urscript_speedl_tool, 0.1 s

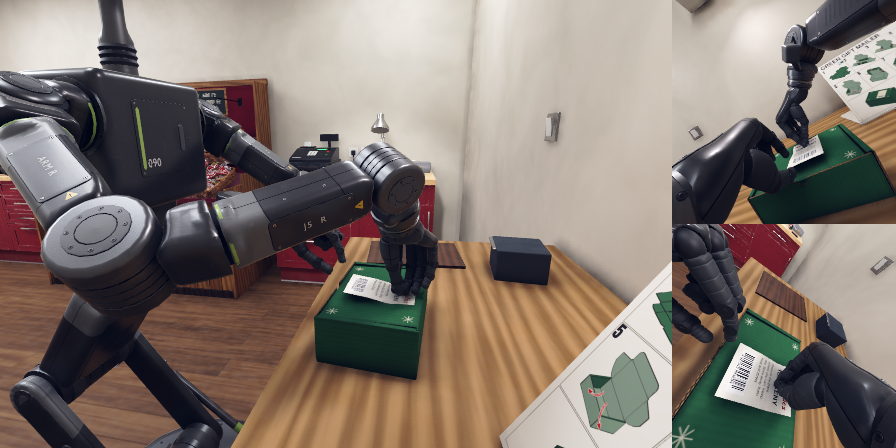R 98 249 528, 1 100 1, 46 -1 89, 0, tips 12 45 122, 21 48 125, 4 49 124, -12 51 122, -28 53 109. L -9 220 579, 61 75 -27, -75 65 11, 7, tips 15 -31 125, 16 -62 126, 6 -44 74, -10 -41 66, -22 -39 59. Base. Camera 1189, 0 25 97, 100 2 0

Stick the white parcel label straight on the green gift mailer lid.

speedl(in_tool([0.000, 0.000, 0.000, 0.00, 0.00, 0.00]), a=5) # right
rq_move(255) # right
set_thumb([0.006, 0.009, -0.012]) # right
set_index([0.000, 0.000, 0.000]) # right
set_middle([0.000, 0.000, 0.000]) # right
set_ring([0.000, 0.000, 0.000]) # right
set_little([0.000, 0.000, 0.000]) # right
speedl(in_tool([-0.130, -0.054, -0.061, -0.44, 0.15, 0.48]), a=5) # left
rq_move(237) # left
set_thumb([0.000, 0.000, 0.000]) # left
set_index([0.000, 0.000, 0.000]) # left
set_middle([0.000, 0.000, 0.000]) # left
set_ring([0.000, 0.000, 0.000]) # left
set_little([0.000, 0.000, 0.000]) # left
set_base([0.000, 0.000, 0.00])
